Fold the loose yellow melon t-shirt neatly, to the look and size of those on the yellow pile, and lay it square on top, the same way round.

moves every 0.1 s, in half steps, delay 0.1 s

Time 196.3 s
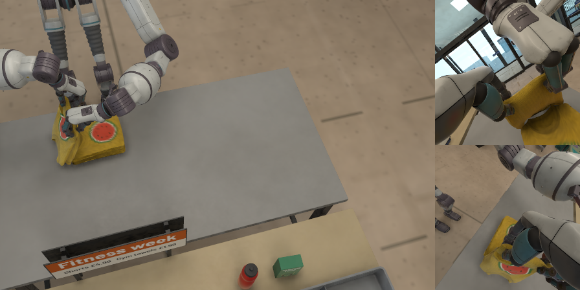C561 R381899519463592490589538525003t520543653i531565654m507568654e271862531 L392898488460591489588541525004t523460654i531434656m506437656e469902594

R532508511498500506500 L531508509498500506500
R531508509498500506500 L528510510498500506500
R529508508 L529508508498500506500
R526510510497500503500e531494492 L529510508498500506500
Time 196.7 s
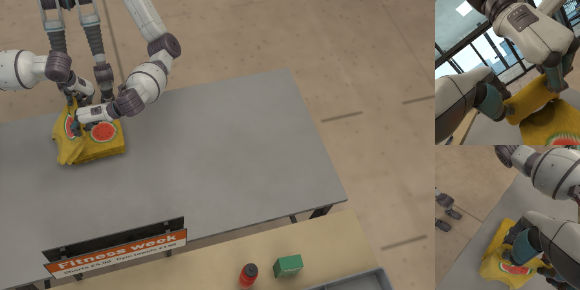C561 R388901521459591489587542525003t520543653i531565654m507568654e279862529 L398900490457589487586545525004t523460654i531434656m506437656e472905598

R526510510496500505500 L526510510498500506500
R524508509498500506500 L524510509
R524510509499500504500t506537484 L523510507499500504500
R521510506499500504500 L521510506500500506500
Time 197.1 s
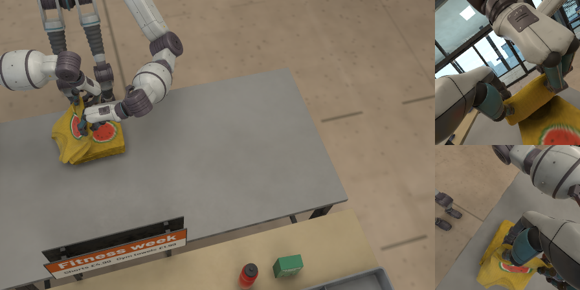C561 R393903523456589488586546524003t520543653i531565654m507568654e285862528 L403901492454588486584548524004t523460654i531434656m506437656e474907602

R519510506499498504500 L519510506
R515508506499498504500 L517508505499500502500
R513506506 L513506506499500502500
R509502505499500502500 L507504504e507500506
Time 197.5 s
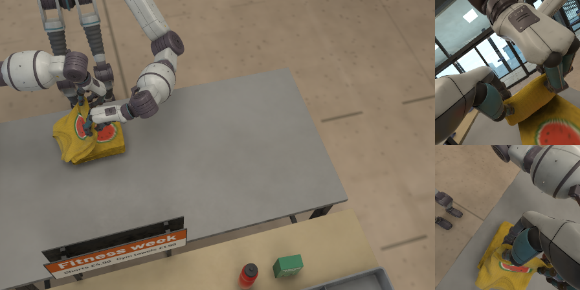C561 R397905524454588487584548525003t520543653i531565654m507568654e291862527 L407904493451586486583551524004t523460654i531434656m506437656e475909605

Le506496502
hold
hold
hold
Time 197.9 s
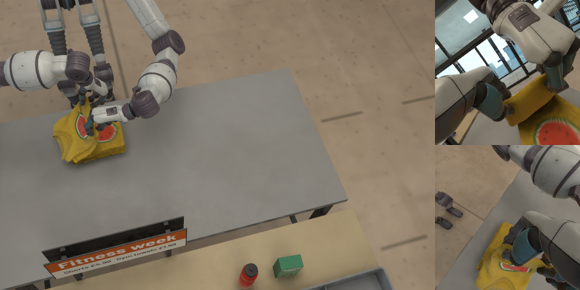C561 R398905524453587487584549524003t520543653i531565654m507568654e292862527 L408904493451586486582551524004t523460654i531434656m506437656e476908606

R500500500
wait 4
L500500500499500502500
hold
hold
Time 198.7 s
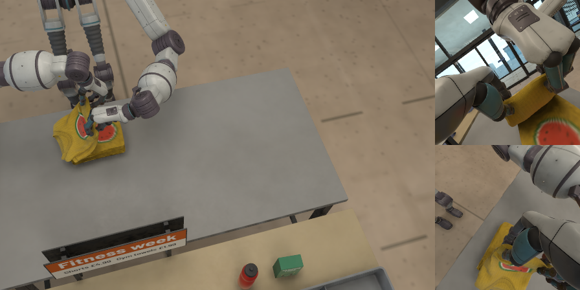C561 R397905524453587487584549524003t520543653i531565654m507568654e292862527 L408904493450586486582552524004t523460654i531434656m506437656e476909606

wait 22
R504502501 L503502503
R507504504499500502500 L507504504498500501500
R512506508 L510504507
R514506508499500502500 L512506508499502504500
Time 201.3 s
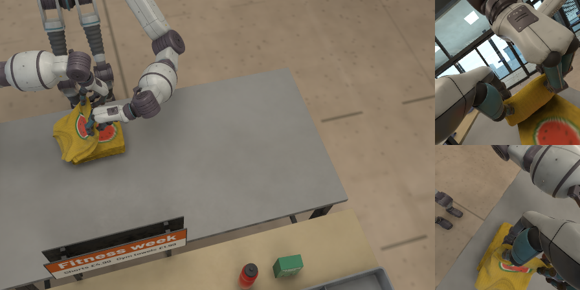C561 R398906525453587487584549524003t520543653i531565654m507568654e293862527 L409904494450585485582552524004t523460654i531434656m506437656e476909607

R516506509497500503500 L514506508
R516508509 L514508508499500504500
R516508509499500504500 L516508509499500504500
R516510511499502504500 L516512511498500506500
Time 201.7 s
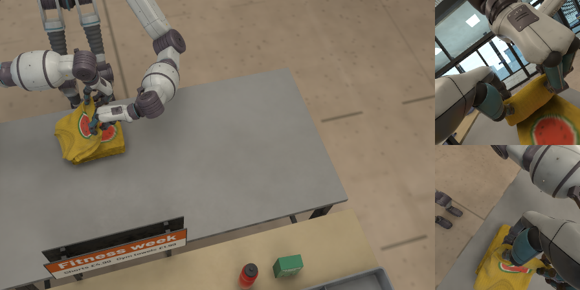C561 R402907526451586486583551524003t520543653i531565654m507568654e297863527 L412906495448584485581554523004t523459654i531434656m506437656e477910609

R518512511499500504500 L514512510
R518514509499500504500 L514512508499502504500
R519512507499500504500 L517512507499502504500
R517512507 L515516506499500504500
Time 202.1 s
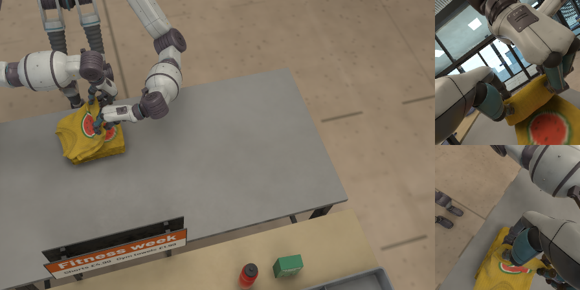C561 R405910529448584486581554523003t520543653i531565654m507568654e302863526 L415908497445582484579557522004t523460654i531434656m506437656e477912612

R515514506499500504500 L513514506499500504500
R515514506 L513512506499500504500
R515512506498500501500 L513512504
R513512506498500501500 L512512503499500502500
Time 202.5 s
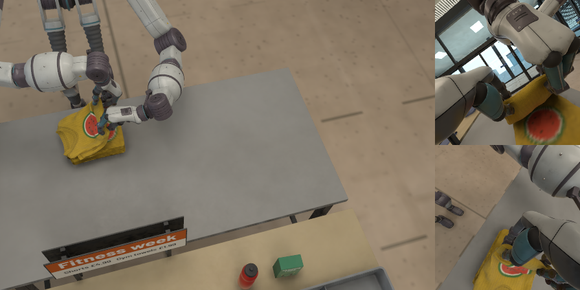C561 R409913530447583485580555522003t520543653i531565654m507568654e307864527 L418911499443581484578559521004t523460654i531434656m506437656e477914615

R510510503499500502500 L510510503499500504500
R508508502499500502500 L507510504
R506504502
hold
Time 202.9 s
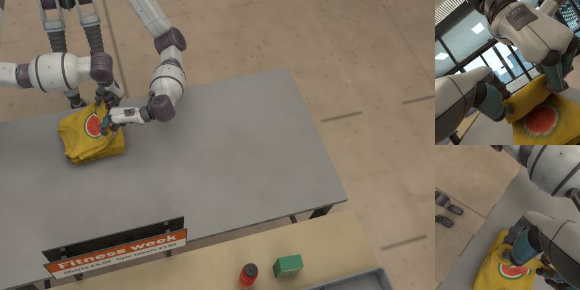C561 R411915530445582485579557522003t520543653i531565654m507568654e309865527 L420913499442579483577561521004t523460654i531434656m506437656e477916617

hold
L500500500
hold
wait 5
R504502501499500502500 L502502499499500502500
